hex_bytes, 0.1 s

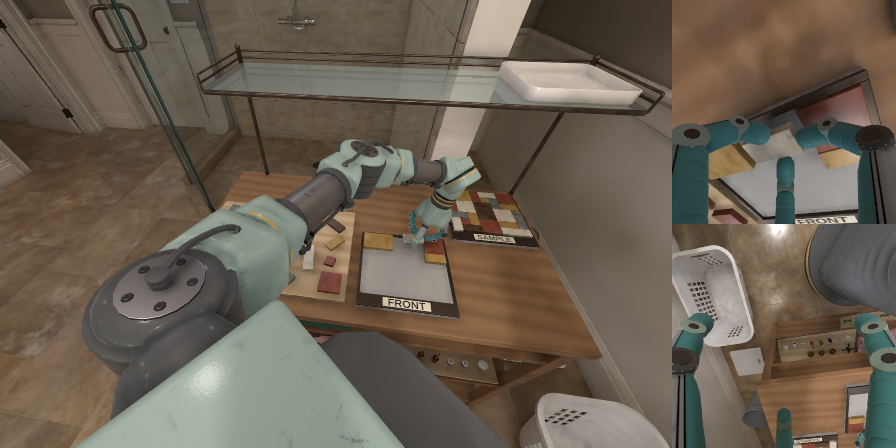R 430 387 -43, 0 100 0, -68 0 73, 142, tips 0 -82 147, 71 41 147, -71 41 147. L 248 584 503, -18 98 1, 98 18 -12, 29, tips 0 21 131, 21 -10 132, -20 -10 133. Base. Head 47 46. Camera 621, 0 72 70, 100 0 0

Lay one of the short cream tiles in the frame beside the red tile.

7FC7FA80380080080000080080080080080080080080080080581D824800800800E63800800800800800800800800800800800800800800
